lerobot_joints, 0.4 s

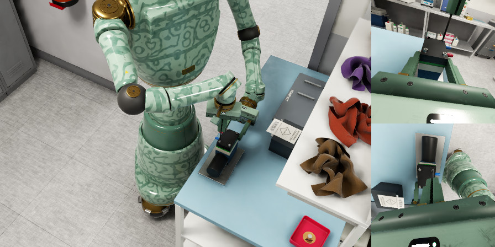R joints 79 21 -89 98 110 -106 -25, 426 -52 191, 0 0 -100, -70 -72 0, 3. L joints 7 24 -37 94 110 -32 103, 414 14 100, 45 -87 -19, -89 -45 -1, 56. Torso joints 432. Base. Camera 1084 -664 1296, -52 36 -77, 56 83 1
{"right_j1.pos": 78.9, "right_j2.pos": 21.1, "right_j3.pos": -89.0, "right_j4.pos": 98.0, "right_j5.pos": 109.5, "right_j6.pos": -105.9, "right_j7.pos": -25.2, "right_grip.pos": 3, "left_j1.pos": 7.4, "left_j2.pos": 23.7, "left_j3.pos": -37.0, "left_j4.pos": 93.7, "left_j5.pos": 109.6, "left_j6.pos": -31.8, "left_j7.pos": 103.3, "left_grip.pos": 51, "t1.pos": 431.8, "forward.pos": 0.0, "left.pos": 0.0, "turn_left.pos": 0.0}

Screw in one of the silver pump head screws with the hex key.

{"right_j1.pos": 83.3, "right_j2.pos": 20.6, "right_j3.pos": -94.6, "right_j4.pos": 96.9, "right_j5.pos": 110.3, "right_j6.pos": -99.8, "right_j7.pos": 23.1, "right_grip.pos": 0, "left_j1.pos": 7.5, "left_j2.pos": 23.8, "left_j3.pos": -37.0, "left_j4.pos": 93.8, "left_j5.pos": 109.6, "left_j6.pos": -31.8, "left_j7.pos": 103.5, "left_grip.pos": 41, "t1.pos": 431.7, "forward.pos": 0.0, "left.pos": 0.0, "turn_left.pos": 0.0}
